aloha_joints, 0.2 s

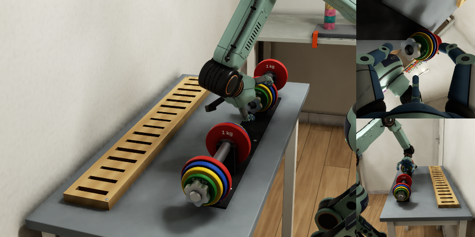R joints -47 41 96 -35 93 151, 310 179 111, -9 -85 -51, 16 -52 84, 105, tips 0 -60 147, 53 30 146, -53 31 146. Torso joints 245. Base. Camera 0 1406 635, 36 -83 -42, -93 -37 -6
[-0.821, 0.712, 1.682, -0.613, 1.617, 2.634, 0.74, 0.000, -0.060, 0.147, 0.053, 0.030, 0.146, -0.053, 0.031, 0.146, 0.245, 0.000, 0.000, 0.000]

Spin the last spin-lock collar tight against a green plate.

[-0.821, 0.692, 1.663, -0.625, 1.682, 2.610, 0.74, 0.000, -0.061, 0.147, 0.053, 0.031, 0.146, -0.053, 0.031, 0.146, 0.245, 0.000, 0.000, 0.000]
